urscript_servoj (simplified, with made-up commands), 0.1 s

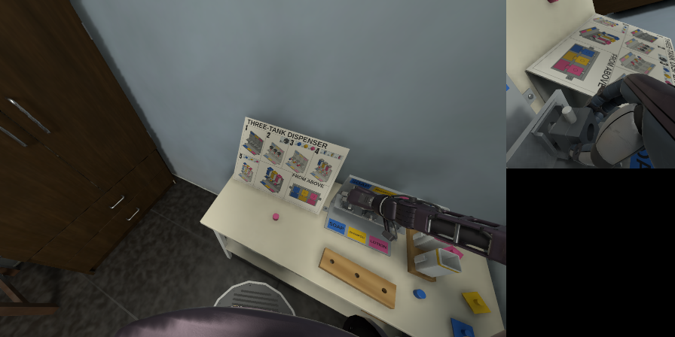R joints 70 71 -114 94 3 2 25, 480 -316 136, 52 -19 -83, 36 93 1, 30, tips 12 17 104, 20 60 105, 5 60 105, -8 36 47, -18 35 43. Torso joints 796. Base. Head 7 52. Camera 125 5 730, 61 7 -79, 12 -99 0
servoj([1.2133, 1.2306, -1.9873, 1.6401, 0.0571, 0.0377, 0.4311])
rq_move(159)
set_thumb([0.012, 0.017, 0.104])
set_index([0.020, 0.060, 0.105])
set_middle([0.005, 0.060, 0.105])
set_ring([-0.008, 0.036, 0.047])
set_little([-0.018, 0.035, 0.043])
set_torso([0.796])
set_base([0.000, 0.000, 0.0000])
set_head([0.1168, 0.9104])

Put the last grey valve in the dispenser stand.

servoj([1.1675, 1.2238, -1.9451, 1.6240, 0.0558, 0.0405, 0.4203])
rq_move(207)
set_thumb([0.016, 0.044, 0.096])
set_index([0.019, 0.045, 0.101])
set_middle([0.005, 0.048, 0.101])
set_little([-0.018, 0.036, 0.043])
set_base([0.000, 0.000, -0.0001])
